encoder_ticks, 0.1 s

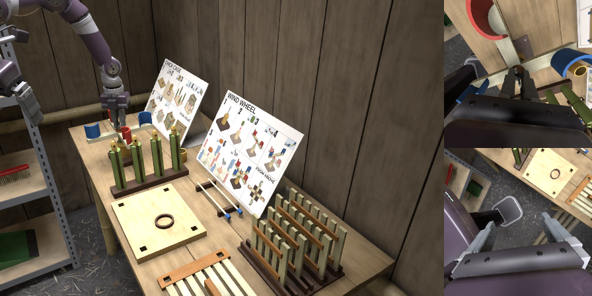R joints 0 2 1 130 25 49 94, 335 -116 447, 2 32 -95, 93 -36 -10, 94. L joints 30 50 22 86 -1 22 -127, 423 402 159, 0 0 -100, 99 -14 -1, 17. Torso joints 877. Base. Camera 704 -807 747, 8 86 -51, 100 -9 -1
2053,2066,2059,3529,2338,2607,3122,94,2390,2615,2295,3026,2035,2303,602,17,877,0,0,2048

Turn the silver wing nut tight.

2052,2065,2059,3529,2338,2607,3123,94,2388,2614,2298,3027,2036,2301,426,12,877,0,0,2048
